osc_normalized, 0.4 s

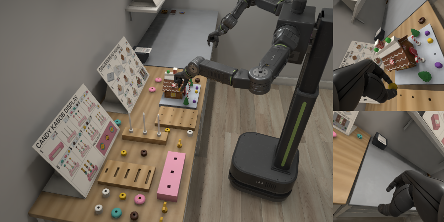R 500 -116 163, 0 0 -100, 97 -26 0, 20, tips 13 17 105, 13 62 106, 5 36 62, -8 34 56, -18 33 50. L 517 421 152, 17 20 -96, -76 65 0, 5, tips 13 -26 104, 13 -50 105, 6 -38 53, -9 -35 47, -18 -35 43. Base. Camera 79 1582 969, 32 -72 -62, -92 -40 -1

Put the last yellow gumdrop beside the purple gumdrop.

[0.000, 0.000, 0.000, 0.000, 0.000, 0.000, 0.49, 0.000, 0.000, 0.000, 0.000, 0.000, 0.000, 0.000, 0.000, 0.000, 0.000, 0.000, 0.000, 0.000, 0.000, 0.000, -0.209, -0.526, -0.207, 0.003, -0.006, -0.136, 1.00, 0.000, 0.000, 0.000, 0.000, 0.000, 0.000, 0.000, 0.000, 0.000, 0.000, 0.000, 0.000, 0.000, 0.000, 0.000, 0.000, 0.000, 0.000]
